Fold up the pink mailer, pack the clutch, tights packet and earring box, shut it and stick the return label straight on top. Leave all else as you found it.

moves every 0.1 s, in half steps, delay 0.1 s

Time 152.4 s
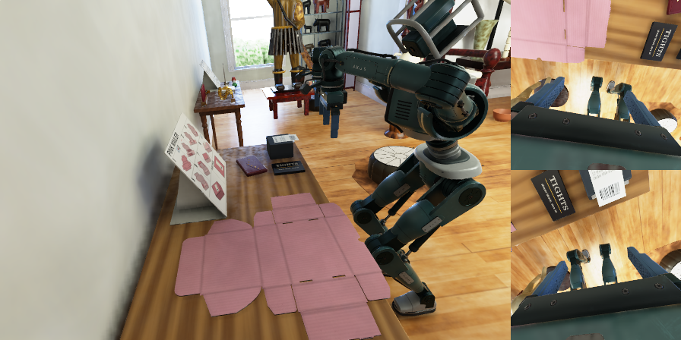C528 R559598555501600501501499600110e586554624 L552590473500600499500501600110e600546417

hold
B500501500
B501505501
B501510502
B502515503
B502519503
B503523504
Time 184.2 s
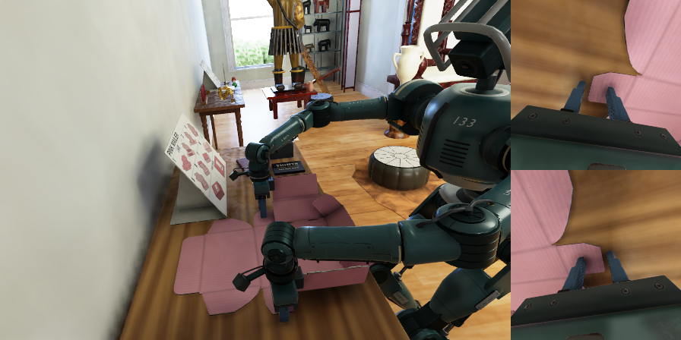C528 R494653451501600492489509599040e548585506 L503651359498600509488491599040e577587343

R503504478 L495504526501502498500
R504504476 L496502524
R502500488 L498500512
R503492491 L499490510
R503482491 L499480510
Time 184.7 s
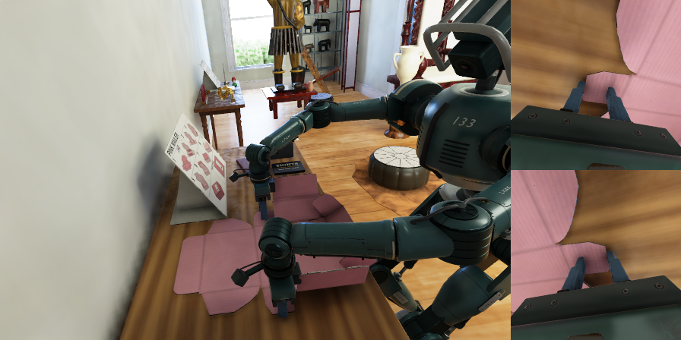C528 R495652449501600493489507599041e548585504 L503651361499600508488492599041e576587345

R502470488 L500470513e501476498
R503464484 L498464516e500476500
R503460478494500500500 L497462520504500501500
R505460472 L497460527506500500500
R506458466490498499500 L498460535510502501500
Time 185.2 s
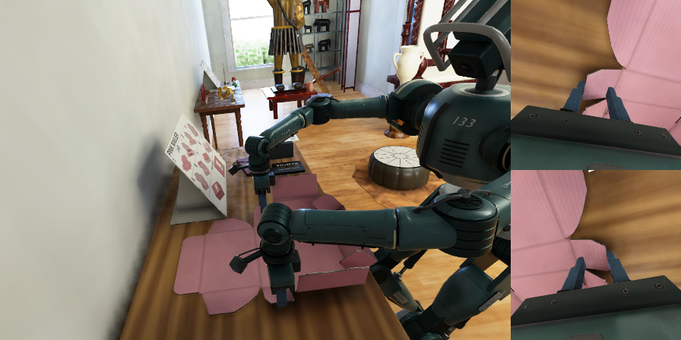C528 R495642445501600491489509599041e548581504 L502640365499600509488490599040e576582344

R506464460488498498500 L496464541512502502500
R506472453482500498500 L496472547519500500500
R506478445475500498500 L496478554525500502500
R508490439470498496500 L494490559531502502500
R508502435464498494500 L493502563535502502500
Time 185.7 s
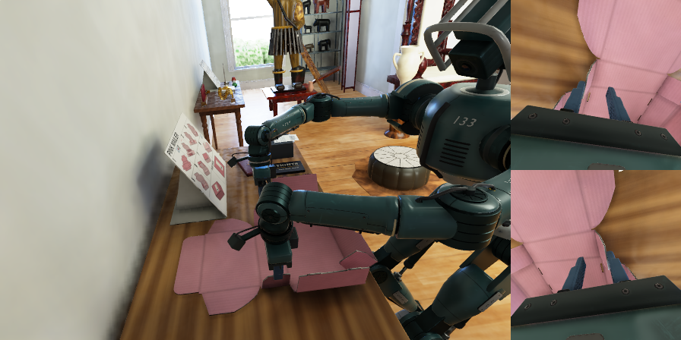C528 R496633434502597474489526596040e548579502 L501632376496596526489474596040e576580345

R508518435464498494500 L492518565535500502500
R508534439468500495500 L493534561534500501500
R506552447478500497500 L493550550525500500500
R504542453485500499500e498524476 L494542547516500503500
R504546465e500522475 L498546537
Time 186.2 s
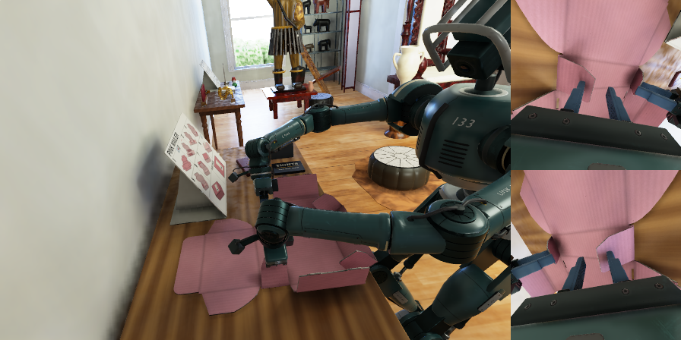C528 R498641419506587451490549587040e548589499 L499640391494587549490451586040e575589347

R502548477 L498548525502500501500
R500532489498500499500 L498530512
R501506498500500500500 L500506500498500499500
R500478511511500500500 L502476488489500496500
R499452527524500498488 L503450473477500492489
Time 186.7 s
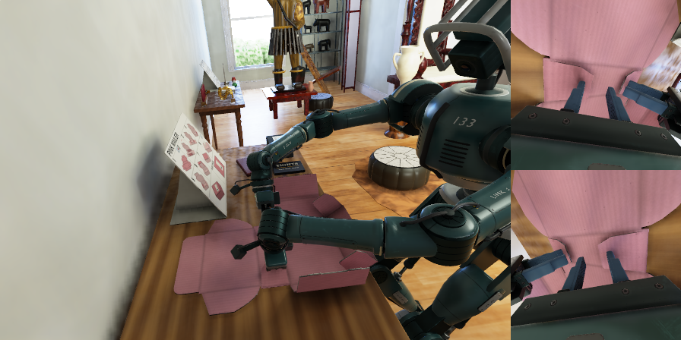C528 R498644418506589456490545589038e548590496 L499643392496590544489456589040e574591350

R495448545539498497500 L505448455463502489500
R495468556548498496489 L505468443454502486486
R497492552546498495500 L506494447454502486500
R497510544542498496493 L506512458459502490494
R499518540539498497500 L507518462465502490500
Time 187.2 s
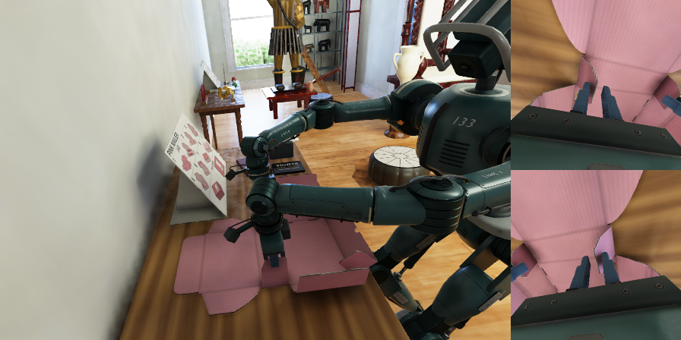C528 R497639430509599491489510599016e548580485 L501638381506599510488491599016e570581358

R500516536535498497500 L506516466469502491500
R499510521522500499500 L503510480479502495500
R500504506508500501500 L503504492491500497484
hold
hold
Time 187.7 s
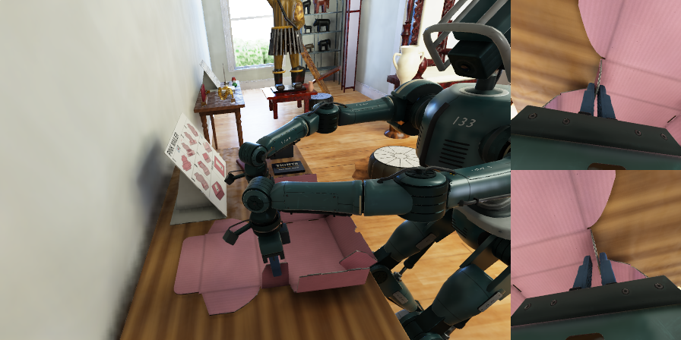C528 R497641435510599508489493599016e549580479 L502640376511599494489507599003e569581364

hold
hold
hold
R506498500 L503498499497500514500
R512494502499502497500 L509494499497500527500
R516492502 L513494498497500533500
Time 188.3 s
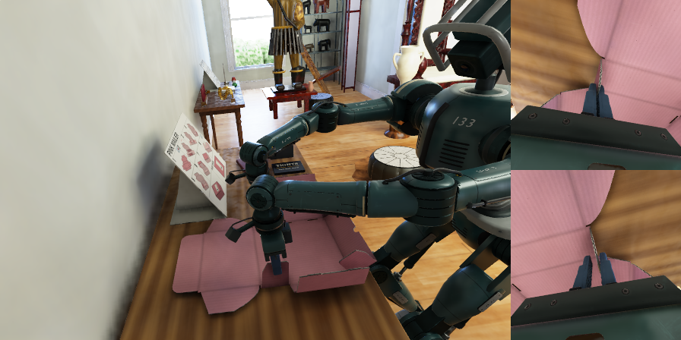C528 R498641435510599508489493599016e549579481 L503639376502600493488508599002e572579354

R521494501501504498500 L517496500497500539500e539474414
R525494502499504496500 L519494500495500545500
R527496503499504496500 L523496500495500549500
R530498504499504496500 L527500501495500557500
R535500504498504495500 L531502502493500563500
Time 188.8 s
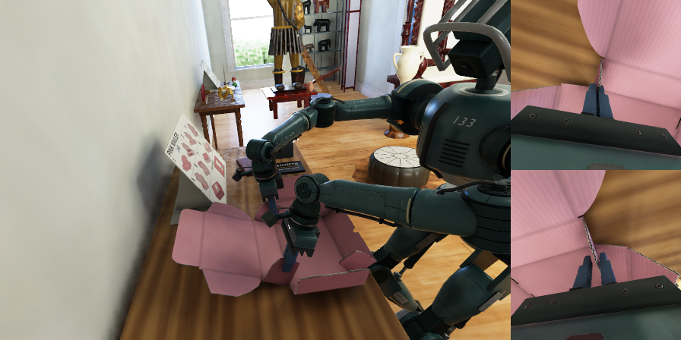C528 R506639436514599507493494600016e548578488 L509638376453587487484506598002e585573332

R535504504498502495500 L531506502492502565500
R529508502498502495500 L528506505494502559500e528526468
R519506500 L517504506496502535500e514520484
R508502501499502497485 L504502501498500512500e504508495
hold
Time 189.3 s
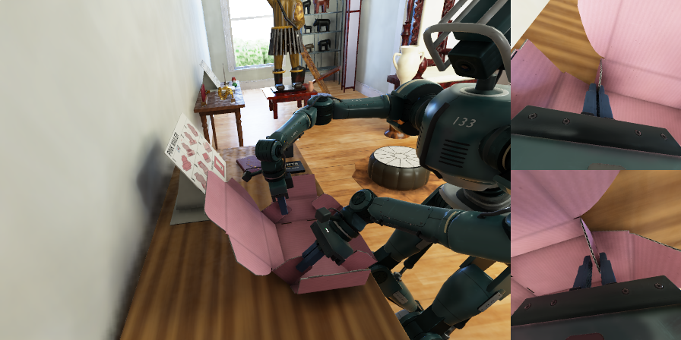C528 R512641436517598505495496600013e547578494 L514638377426566485483504599002e591577325

L498500499499500502500
hold
R497502501500500500500
hold
L499500497499498502514
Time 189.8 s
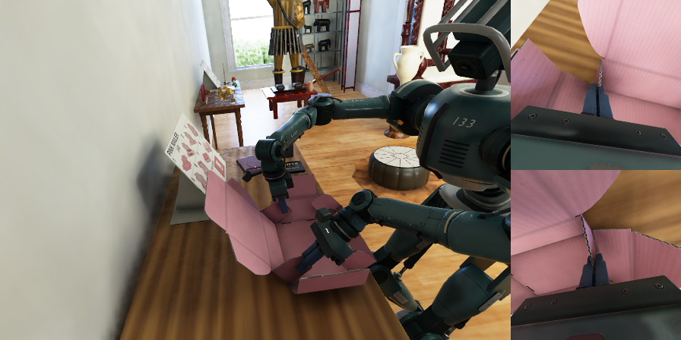C528 R512640436517598505494496600002e547579493 L514638377426566485484504599002e591577325

hold
R499500502
hold
R500502500501500504500 L506492502500500500504
R504506501498500516500 L524460504503496499500
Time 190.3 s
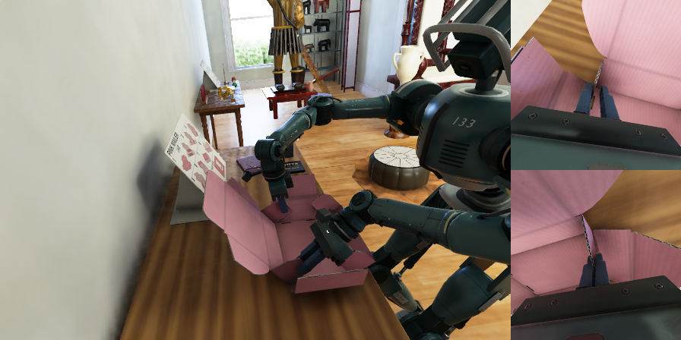C528 R512641436516599505495496600002e547578494 L515637377426566484483504598020e591577325

R510510501497500533500 L540432506508486496515
R516516503495500549500e506472561 L546440501518470490500
R518520504495500557500e509470558 L543464498527454484500
R518524502494500559500e508484543 L542480496532446481500
R516522502494500553500 L541486497534442480500
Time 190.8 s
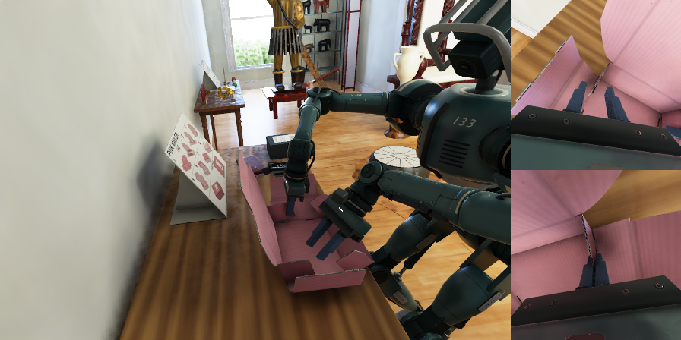C528 R516645437472596500496499600002e549573508 L526625377439576477452489587035e593571324

R511512500498500531500 L541492497535440478500
L540496499535440478500e496496505
L540502499535440478500e500502500
L542506502535440478500e504508495
R500500500499500502500 L542508502534440480500e510510489
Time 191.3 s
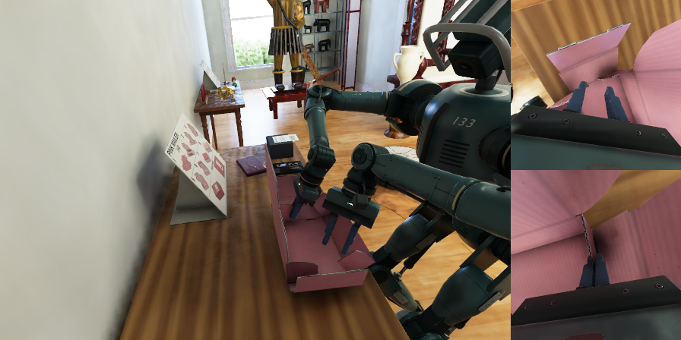C528 R517646437460592499496499600002e549573509 L538625377470593480411480540035e593571324

L539508503534440480500
L541508504535442478500
L537510504532446481500
L520522503518468490500
L502530501
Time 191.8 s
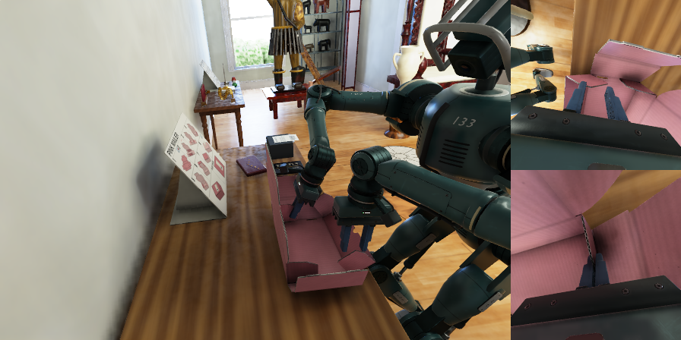C528 R517646437460591499496500600002e549573509 L547629378491600499401491489035e598576320

L490520499
L477506498
L463508496500500500500
L457512496
L457518496
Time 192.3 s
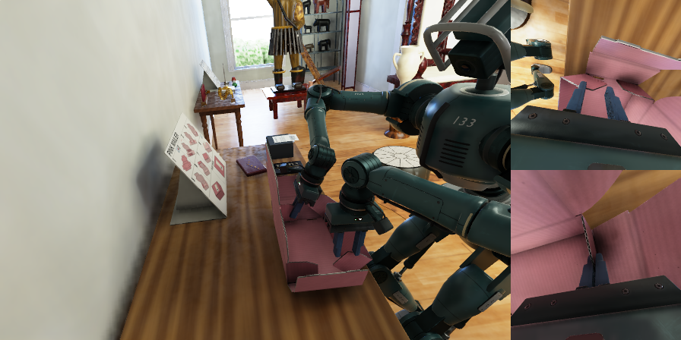C528 R518646437460592499496500600002e549573509 L540630377492600499401492488035e594577322

L461520495
L465522496
L465524496
L468526495
L476526496
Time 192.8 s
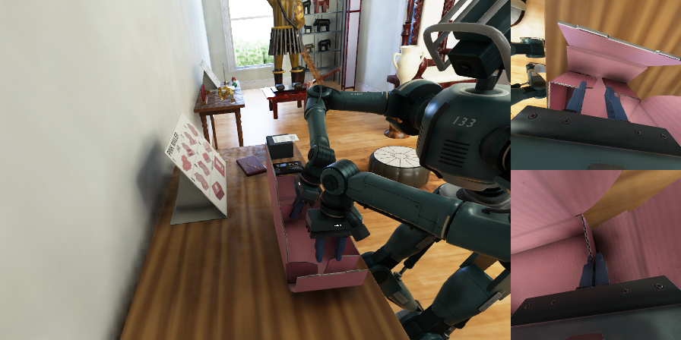C528 R518647437460592499496499600002e549573509 L530633376492600499401492488035e590579326

L488522498
L496520499
hold
hold
hold
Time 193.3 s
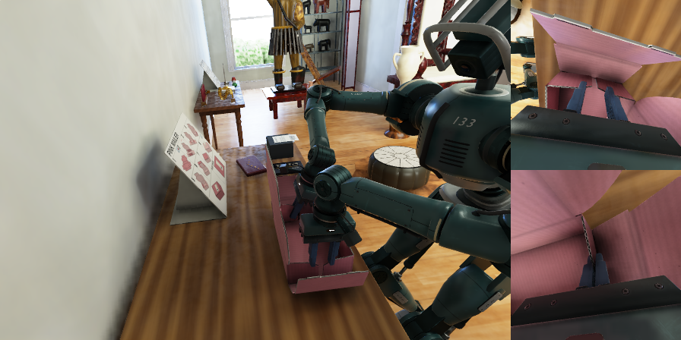C528 R518647437460592499495499600002e549573509 L528635376491600499401491488035e589579327

hold
hold
R496498499
hold
hold
R498498499497500501514
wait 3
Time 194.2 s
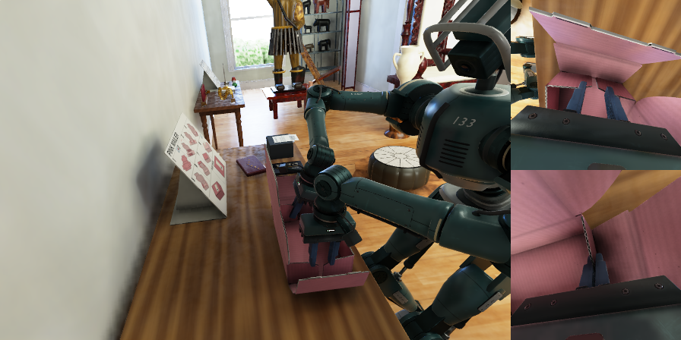C528 R517646437461592499495499600002e549573509 L528635376491600499401491488035e589579327

hold
R500502500
hold
R516468502
R540414501500500500512
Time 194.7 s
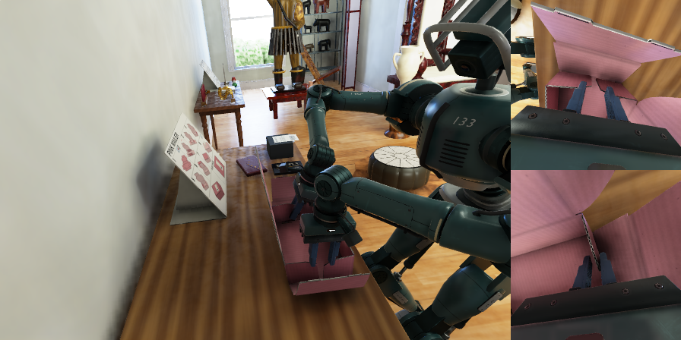C528 R518646437460592498495500600016e550571510 L528635376491600499401491488035e589579327

R544378509498494487500
R528370523498486463500
R511400542497486454500
R499450559494492462500
R488482570494496468500
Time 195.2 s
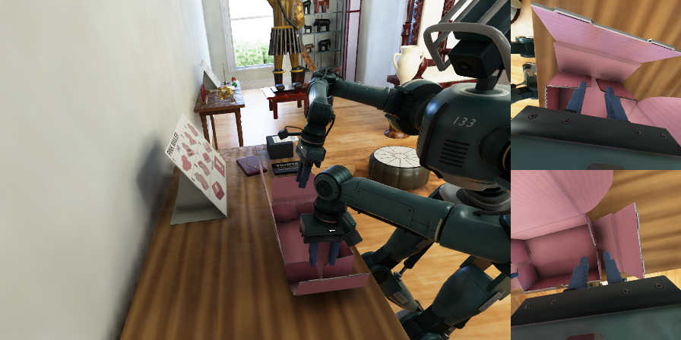C528 R525617444483598494489504599028e555562522 L528635376491600499401491488035e589579327

R487490574495498471500
R489498573493500478500
R490510571487500489500
R490516571482500496500
R493520569480500497514
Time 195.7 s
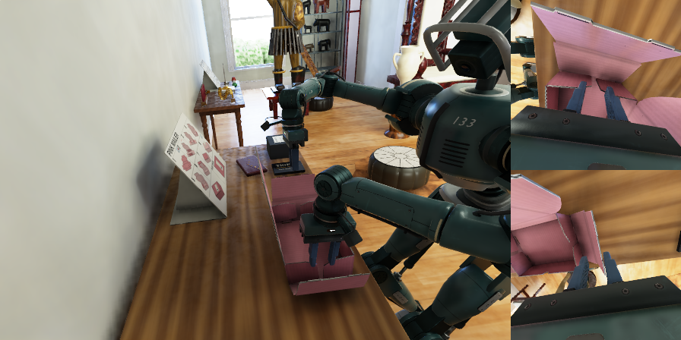C528 R522617464502599484489516598028e562569538 L528635376491600499401491488035e589579327

R493548563475500498500e547536565
R492592554467500497523e550552562
R495598521461500497500
R499568478459500496515
R503536444461500497500
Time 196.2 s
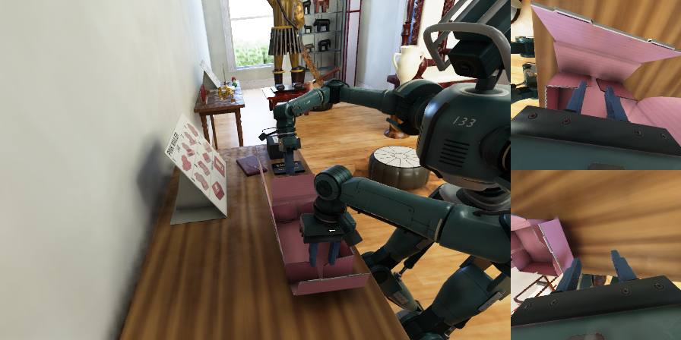C528 R520635476505589455490545589061e573581552 L528635376491600499401491488035e589579327

R507520424461500497500
R508510418465500496500
R508504418472500496500
R507498424482500498500e477514475
R507494432494500500496e475496474
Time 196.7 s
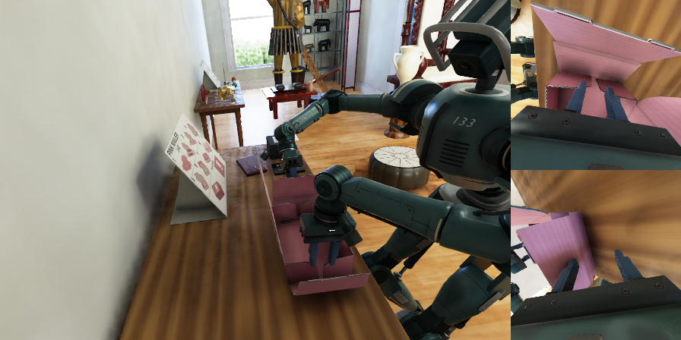C528 R522638455508570430492571570066e569589547 L528635376491600499401491488035e589579327

R507492439
R507492443504500499495
R506492445509500499500
R505496449515500501500
R505502455527498503500
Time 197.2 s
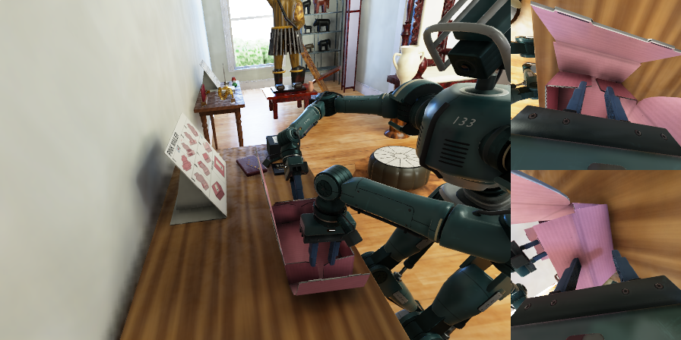C528 R524636438507574433492568573058e561586538 L528635376491600499401491488035e589579327

R504512463543498504492
R501522479557502512500
R498528495565504521490e465428412
R495534502564506529500
R493538502562508534490
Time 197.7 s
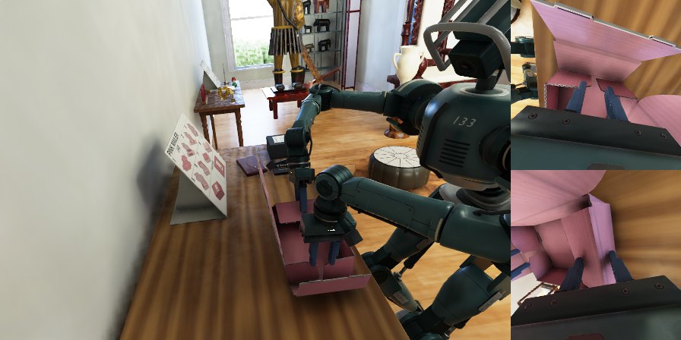C528 R525640434496596472487527595041e551570516 L528635376491600499401491488035e589579327

R488534509544510543490 L503512499
R486526510514504550490
R485528518499502551490
R484528522497502550490
R486528523500502536490
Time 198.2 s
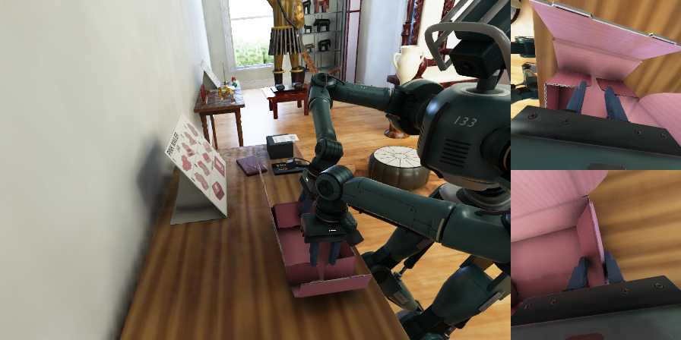C528 R523642435453588492488502599030e551563508 L529635376491600499401491488035e589579327

R490528524504504514490
R490528524506504502490
R490526522507504498490
R492522516505504498490
R493518514505504498490
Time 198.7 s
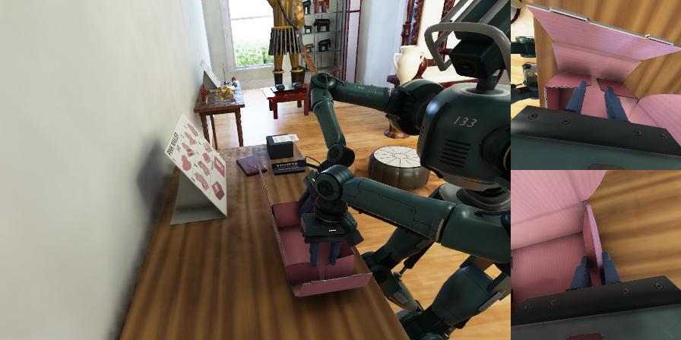C528 R522643436442581491487502599021e551563509 L529635376491600499401491488035e589579327

R493516513505504498490
R493514513505504498490
R492512510504504499491
R493512508503504499492
R494510506503502499493
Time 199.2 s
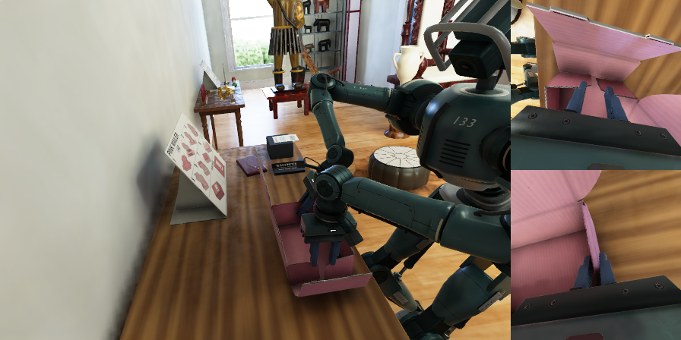C528 R522644437443582492488501599012e551563509 L529635376491600499401491488034e589579327

R494510506503502499494
R494508504503504499495
R494508504502504501495
R495508502502504501495
hold
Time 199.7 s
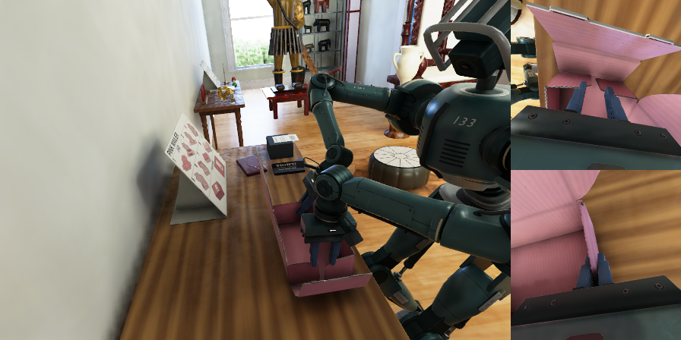C528 R522644438443582492487501599009e551563509 L529635376491600499401491488034e589579327

hold
hold
hold
hold
hold
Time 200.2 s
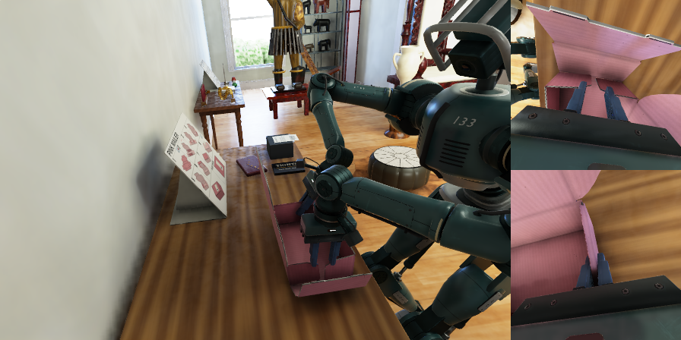C528 R522644438443582493487500599008e551563509 L529635376491600499401491488034e589579327

hold
R495502502
R495498502
R496494501
R496490501
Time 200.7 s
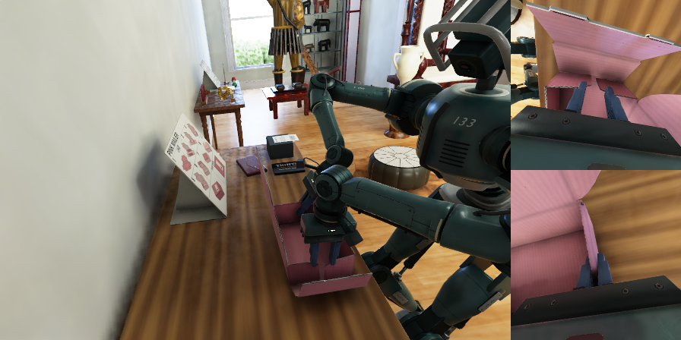C528 R522644438443582493487499599008e551563509 L529635376492600499401492488034e589579327

hold
hold
hold
L504468499500504500494
L509428499498512499500
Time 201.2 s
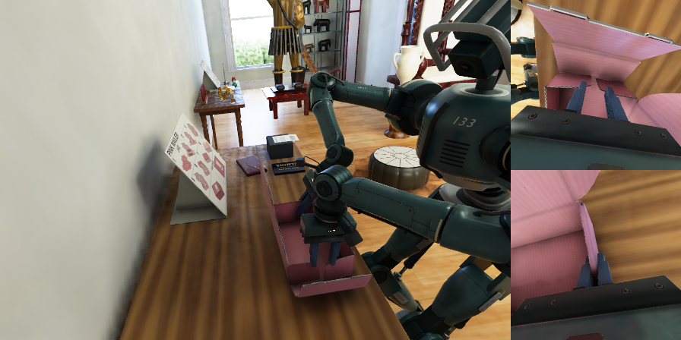C528 R521643438443582494488499599008e551563509 L529633376492600499401492489034e589578327

L511422493499534497500e508458496
L511444487499554491500e508470496
R500500500 L510458482500562489500
L510464482499566491500
L507474473503568499500
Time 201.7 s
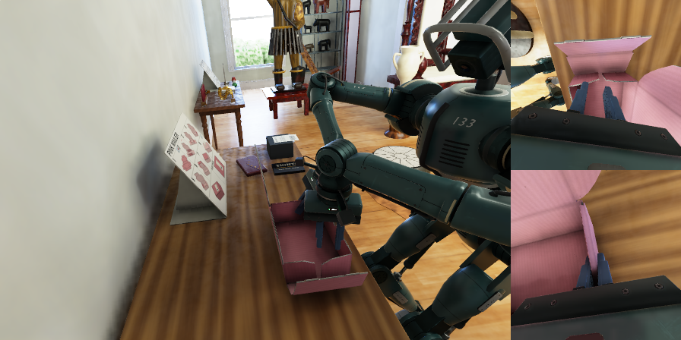C528 R521643438443582494489500599008e551563509 L532618373498600501405498530028e591571326

L503488461507566505500
L503496456510566508500
L503498456509566510500
L501496456509566512500
L501498454511564510500
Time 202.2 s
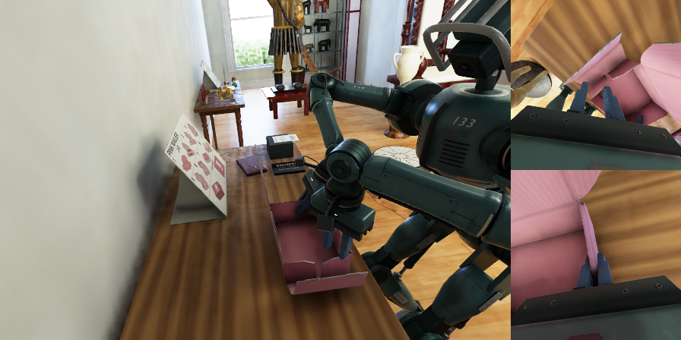C528 R521643438443582494489500599008e551563509 L533615362495599509442489581028e600574318

L501506448513554507500
L500514441511542504500
L498516438509536503500
L500524439511534504514
L502562446524522504500e529528483
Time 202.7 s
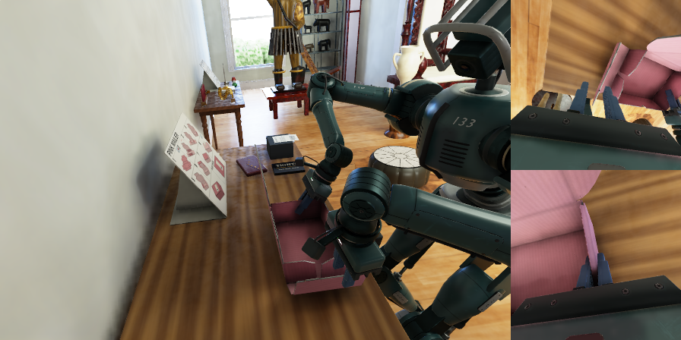C528 R521643438443582494489500599008e551563509 L533617347496597522483477596028e606579314

L502600458535508504527e533546484
L499590496539500505500e525546490
L496554537540498506519
L494526566540498506500
L491514580539500503500
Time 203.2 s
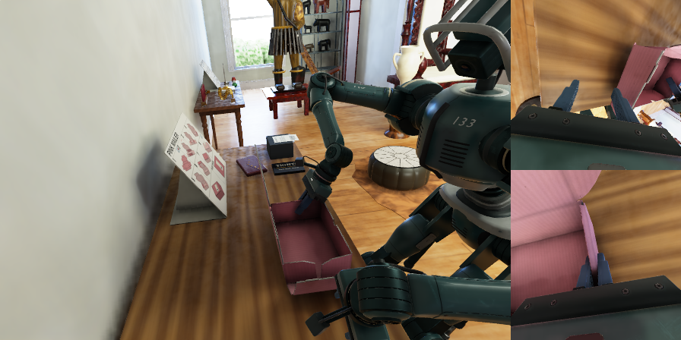C528 R521643438443582494489500599008e551563509 L533636346494584554490446583066e611590312

L492506584533500503500
L492502582525500502500
L494496572512500502500
L493494563504500501496
L495490557498500499500
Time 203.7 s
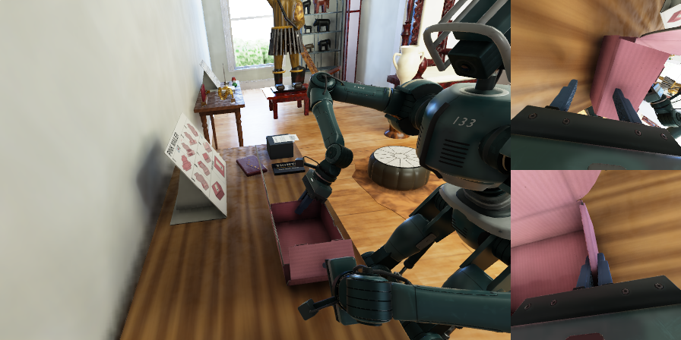C528 R521643438443582495489498599008e551562508 L531637367491569572492428569066e608595314

L495490556494500498492e480490510
L494494553488500498500e477484511
L496498547482500498500
L498508537467502497500
L499516527451500495492
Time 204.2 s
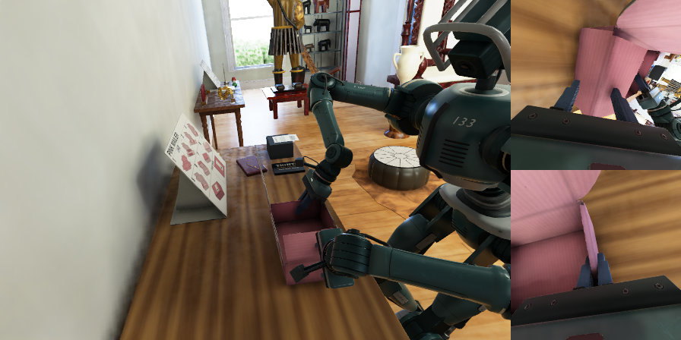C528 R521643438443582495489499599008e551563508 L529635381493577563491436576058e601591318

L499524515438498502500
L497528501432498512489
L496534494432494519500
L492536493438492525490
L489530488459492539490
